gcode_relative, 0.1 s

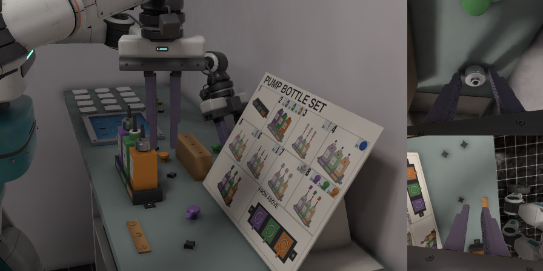R 390 -320 229, 0 0 -100, -99 14 0, 21. L 632 76 21, 22 -39 -90, 87 49 0, 49. Base. Camera 307 -1092 509, 18 93 -33, 98 -18 2

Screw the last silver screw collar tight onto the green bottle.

T2 G91 G1 X0.0 Y0.0 Z0.0 A0.0 B0.0 C0.0 S23.7
